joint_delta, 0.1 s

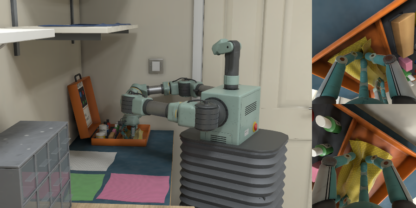R joints 92 20 -99 56 -122 94 -18, 684 -193 24, 18 -8 -98, -88 -47 -12, 21, tips 0 -32 146, 10 6 146, -10 6 147. L joints 91 1 -96 63 -121 92 64, 609 -54 24, 17 -7 -98, 87 47 12, 7, tips 0 11 143, 10 -6 147, -10 -6 146. Torso joints 312. Base. Camera -563 1582 643, 51 -83 -21, -85 -52 0

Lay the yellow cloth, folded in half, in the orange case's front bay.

R500500500501500500500501t500500500i500500500m500500500 L500500500501499500501509t500515503i501500500m500500500 B500500500
